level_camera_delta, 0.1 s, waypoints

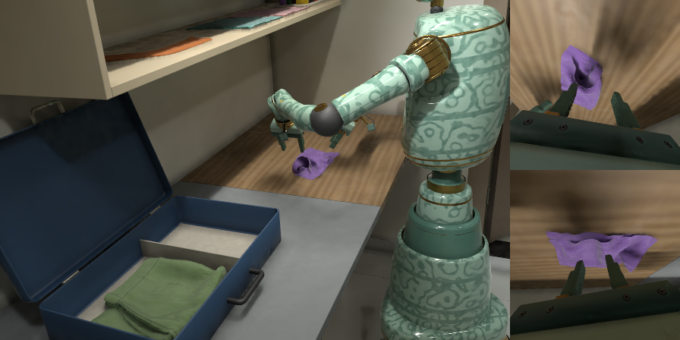R 238 661 1752, -51 84 19, -21 9 -97, 36. L 82 634 1660, 16 91 38, -91 -1 41, 60. Base. Camera 748, -3 39 92, 100 9 0

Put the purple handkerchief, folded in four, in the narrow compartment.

R494506490497509502500 L495502503500500499500 B500500500
